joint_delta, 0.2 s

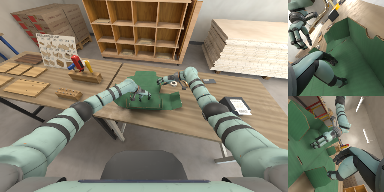R joints 52 21 -11 43 113 -86 -79, 611 -129 101, 34 37 -86, -10 93 35, 30, tips 13 18 104, 18 61 105, 4 61 105. L joints 55 19 -55 59 91 -59 -21, 528 -5 15, 0 0 -100, -31 95 0, 52, tips 13 -8 105, 17 -73 105, 4 -73 105. Torso joints 334. Base. Head 0 49. Camera 90 -1 608, 62 0 -78, 0 -100 0

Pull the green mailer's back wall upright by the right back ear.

R507498500487499500494500t500500500i500500500m500500500 L492492501480501509476506t500504500i501498500m500499500 B500500500
